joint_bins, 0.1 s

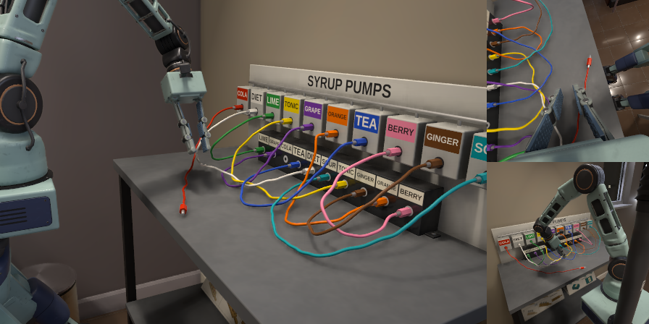R joints -33 20 -10 112 -28 61 128, 438 45 984, 4 -50 -87, -100 -6 -1, 27. Torso joints 336. Base. Camera 49 -891 1221, 47 84 -27, 88 -48 2

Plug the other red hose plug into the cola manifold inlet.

131 127 124 133 130 128 135 49 128 128 128 128
